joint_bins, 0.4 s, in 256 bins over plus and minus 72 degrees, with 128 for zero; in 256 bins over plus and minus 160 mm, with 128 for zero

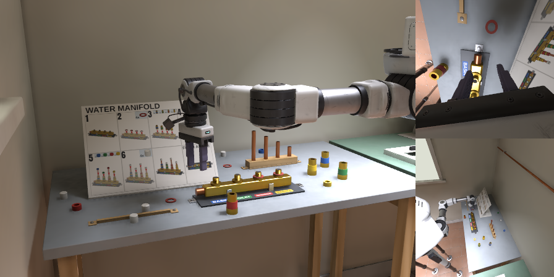R joints -66 90 90 91 89 90 74, 759 188 928, -1 -1 -100, 99 -16 0, 50. Torso joints 673. Base. Camera -32 1021 1292, 65 -72 -24, -75 -66 -2

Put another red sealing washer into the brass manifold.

135 122 133 101 132 121 132 116 128 128 128 128
